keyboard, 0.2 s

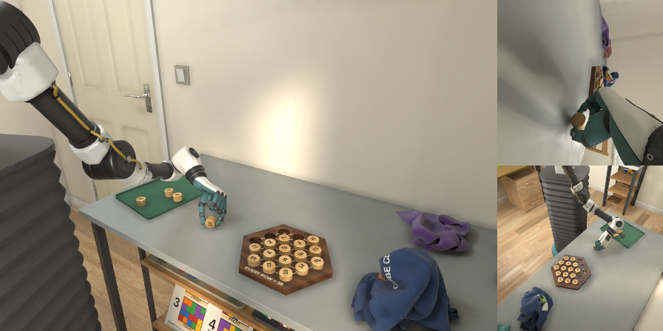R -121 563 866, -9 74 -67, 99 0 -13, 18, tips 14 23 124, 15 67 125, 6 45 63, -10 43 56, -22 42 51. Base. Camera 1359, 0 40 92, 100 1 0

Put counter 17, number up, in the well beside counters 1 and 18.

> r1 s1 i6 l1 z8 thumb 1 -6 0 index 0 7 0 middle 0 -1 3 ring 0 0 1 little 0 -1 1
